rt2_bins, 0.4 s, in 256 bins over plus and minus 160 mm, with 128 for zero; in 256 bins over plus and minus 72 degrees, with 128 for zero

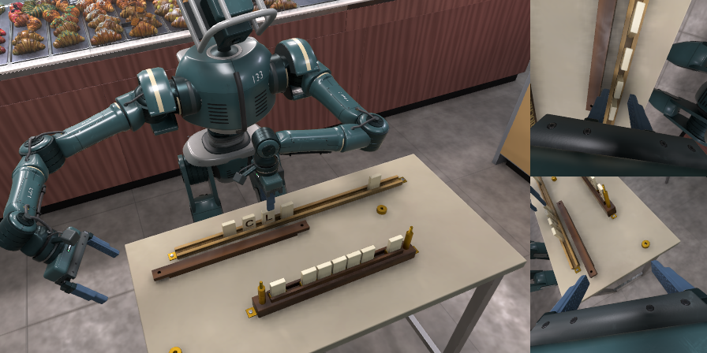R 473 -441 1036, 22 61 -76, 94 -34 0, 110. L 330 -3 951, 1 -1 -100, -100 -1 -1, 34. Base. Camera 1137 -306 1834, -69 26 -67, 37 93 -3

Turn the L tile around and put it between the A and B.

0 128 128 128 128 128 128 0 128 128 118 128 128 128 176 128 128 128
